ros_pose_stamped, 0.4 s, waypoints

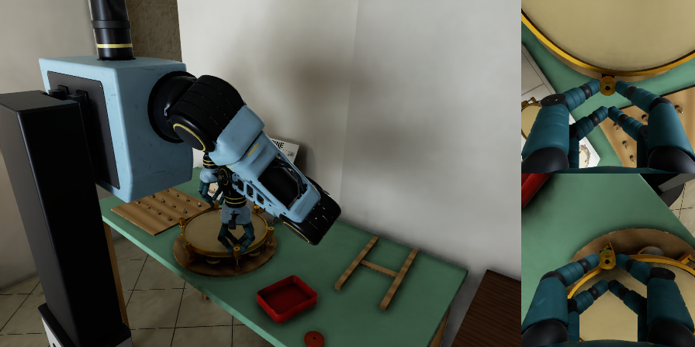R 309 -39 81, 0 0 -100, -64 77 0, 16, tips 19 -17 130, 19 15 131, -19 7 128, -19 -7 128. L 448 226 82, 0 0 -100, -94 34 0, 15, tips 18 15 130, 19 -16 131, -19 -6 128, -19 6 128. Base. Camera -268 -658 651, 68 62 -38, 67 -74 0
right_pose: {position: {x: 0.3088, y: -0.0386, z: 0.0809}, orientation: {x: 0.339, y: -0.941, z: 0.001, w: 0.001}}
right_gripper: {position: 0.0157}
right_thumb: {thumb_x: 0.0188, thumb_y: -0.0167, thumb_z: 0.1301}
right_index: {index_x: 0.0186, index_y: 0.0152, index_z: 0.1308}
right_middle: {middle_x: -0.0186, middle_y: 0.0069, middle_z: 0.1276}
right_ring: {ring_x: -0.0186, ring_y: -0.0066, ring_z: 0.1278}
left_pose: {position: {x: 0.4477, y: 0.2255, z: 0.0816}, orientation: {x: 0.574, y: -0.819, z: 0.001, w: 0.002}}
left_gripper: {position: 0.0149}
left_thumb: {thumb_x: 0.0184, thumb_y: 0.0151, thumb_z: 0.1302}
left_index: {index_x: 0.0186, index_y: -0.0161, index_z: 0.1311}
left_middle: {middle_x: -0.0186, middle_y: -0.0060, middle_z: 0.1277}
left_ring: {ring_x: -0.0186, ring_y: 0.0061, ring_z: 0.1276}
base: {forward: 0.0000, left: 0.0000, turn_left: 0.000}

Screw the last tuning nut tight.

right_pose: {position: {x: 0.2968, y: -0.0327, z: 0.0811}, orientation: {x: 0.649, y: -0.761, z: 0.001, w: 0.001}}
right_gripper: {position: 0.0225}
right_thumb: {thumb_x: 0.0188, thumb_y: -0.0194, thumb_z: 0.1301}
right_index: {index_x: 0.0186, index_y: 0.0188, index_z: 0.1308}
right_middle: {middle_x: -0.0186, middle_y: 0.0115, middle_z: 0.1276}
right_ring: {ring_x: -0.0186, ring_y: -0.0117, ring_z: 0.1278}
left_pose: {position: {x: 0.4333, y: 0.2243, z: 0.0818}, orientation: {x: 0.839, y: -0.544, z: 0.002, w: 0.002}}
left_gripper: {position: 0.0223}
left_thumb: {thumb_x: 0.0184, thumb_y: 0.0186, thumb_z: 0.1302}
left_index: {index_x: 0.0186, index_y: -0.0191, index_z: 0.1310}
left_middle: {middle_x: -0.0186, middle_y: -0.0095, middle_z: 0.1276}
left_ring: {ring_x: -0.0186, ring_y: 0.0096, ring_z: 0.1276}
base: {forward: 0.0001, left: -0.0002, turn_left: 0.000}
